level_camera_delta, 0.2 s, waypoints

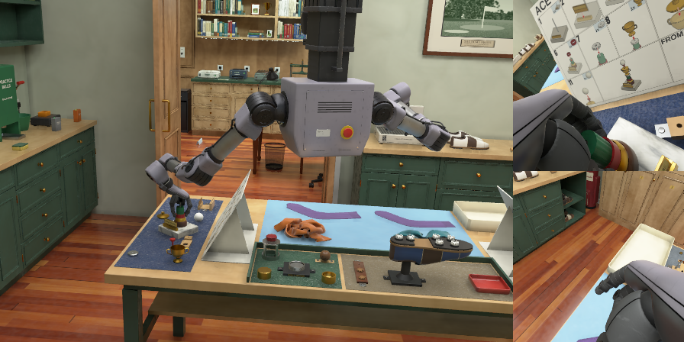R 688 481 2451, -33 88 34, 94 30 15, 63, tips 15 -7 124, 25 99 126, 5 44 74, -11 40 66, -27 38 59. L -305 822 2162, -1 100 0, -91 -1 -42, 33, tips 15 -21 124, 22 -69 125, 5 -69 126, -12 -43 56, -28 -40 51. Base. Camera 906, 1 27 96, 100 -3 0

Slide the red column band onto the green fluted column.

R500500500500500500499t500500500i500500500m500500500r500500500l500500500 L500500500500500500485t500495499i500502499m500503499r500500500l500501500 B500500500
